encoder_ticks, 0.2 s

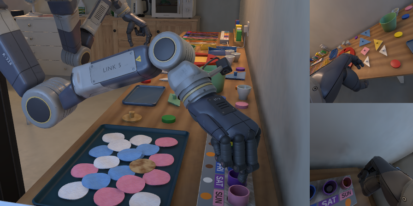R joints 3 41 5 70 -29 -68 32, 662 -342 89, 16 -13 -98, 75 -63 21, 0, tips 21 44 80, 17 48 125, 6 44 75, -10 40 66, -22 39 60. L joints 96 32 -23 107 43 -105 -30, 261 552 142, 0 0 -100, -94 -34 0, 45, tips 16 -17 124, 24 -77 126, 6 -77 125, -10 -41 66, -21 -39 59. Torso joints 545. Base. Camera 621 -814 384, -19 92 -35, 98 21 -1
2080,2512,2104,2842,1719,1273,2417,0,21,44,80,17,48,125,6,44,75,-10,40,66,-22,39,60,3145,2413,1789,3264,2539,848,1702,45,16,-17,124,24,-77,126,6,-77,125,-10,-41,66,-21,-39,59,545,0,0,2048

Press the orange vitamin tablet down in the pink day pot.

2053,2462,2085,2838,1662,1336,2502,0,21,44,80,17,49,125,6,44,75,-10,40,67,-22,39,60,3145,2413,1789,3265,2539,848,1702,45,16,-17,124,24,-77,126,6,-77,125,-10,-41,65,-21,-39,59,545,0,0,2048
